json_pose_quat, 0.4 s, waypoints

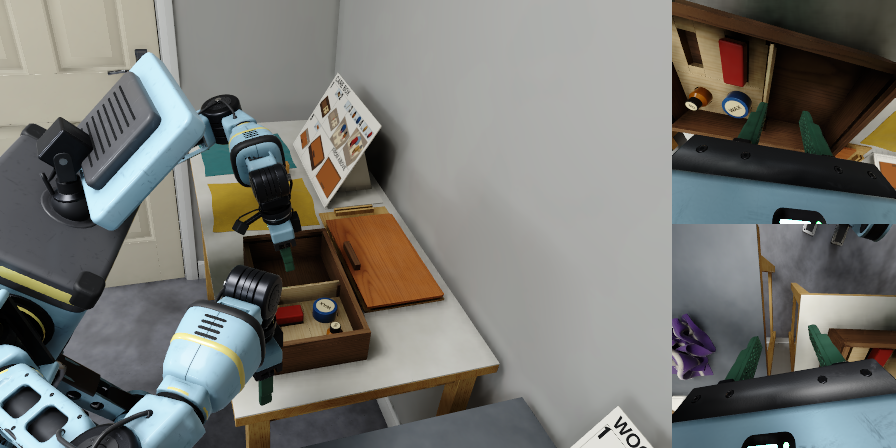R 462 -193 146, 1 0 -100, -48 87 0, 66. L 503 170 125, 19 4 -98, -23 97 0, 46. Base. Camera 520 -810 920, 7 81 -58, 100 -4 7
{"right": {"position": [0.462, -0.193, 0.146], "rotation": [0.005, -0.250, 0.968, 0.001], "gripper": 0.066}, "left": {"position": [0.503, 0.170, 0.125], "rotation": [0.099, -0.115, 0.988, 0.009], "gripper": 0.046}, "base": [0.000, 0.000, 0.000]}

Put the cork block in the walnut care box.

{"right": {"position": [0.462, -0.193, 0.145], "rotation": [0.004, -0.250, 0.968, 0.001]}, "left": {"position": [0.494, 0.321, 0.125], "rotation": [0.099, -0.119, 0.988, 0.010], "gripper": 0.049}}
